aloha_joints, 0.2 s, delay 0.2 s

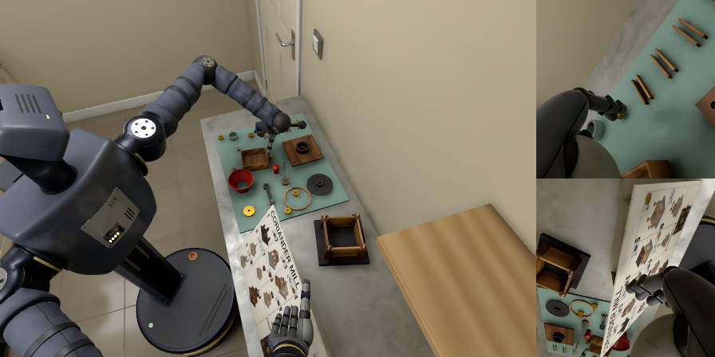R joints 89 14 -61 49 -72 97 -62, 623 8 375, -24 94 -24, 1 -25 -97, 96, tips 15 -12 123, 21 106 124, 4 106 125, -13 107 122, -28 104 102. L joints 69 94 -99 97 72 -98 130, 234 611 76, -24 -20 -95, 63 -78 1, 96, tips 15 12 123, 24 -105 124, 6 -106 125, -10 -40 66, -21 -39 59. Torso joints 762. Base. Camera 660 -136 1019, -29 50 -82, 91 41 -7
[1.207, 1.646, -1.725, 1.697, 1.250, -1.702, 2.261, 1.00, 0.015, 0.012, 0.123, 0.024, -0.105, 0.124, 0.006, -0.106, 0.125, -0.010, -0.040, 0.066, -0.021, -0.039, 0.059, 1.547, 0.248, -1.072, 0.861, -1.257, 1.697, -1.084, 1.00, 0.015, -0.012, 0.123, 0.021, 0.106, 0.124, 0.004, 0.106, 0.125, -0.013, 0.107, 0.122, -0.028, 0.104, 0.102, 0.762, 0.000, 0.000, 0.000]

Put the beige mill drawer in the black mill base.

[1.198, 1.640, -1.718, 1.780, 1.249, -1.730, 2.330, 1.00, 0.015, 0.012, 0.123, 0.023, -0.105, 0.125, 0.006, -0.106, 0.125, -0.010, -0.040, 0.066, -0.021, -0.039, 0.059, 1.546, 0.249, -1.072, 0.863, -1.257, 1.697, -1.084, 1.00, 0.015, -0.012, 0.123, 0.021, 0.106, 0.124, 0.004, 0.106, 0.125, -0.013, 0.107, 0.122, -0.028, 0.104, 0.102, 0.762, 0.000, 0.000, 0.000]
